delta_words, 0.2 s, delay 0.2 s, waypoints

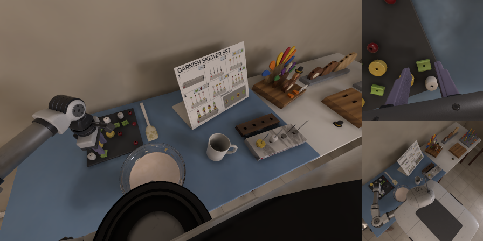R -314 528 282, 0 100 0, 19 0 -98, 39. Base. Head -22 52. Camera 606, 0 79 62, 100 0 0

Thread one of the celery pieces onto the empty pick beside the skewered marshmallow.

R left 12 down 5 near 5 tipaway 0 B499500500
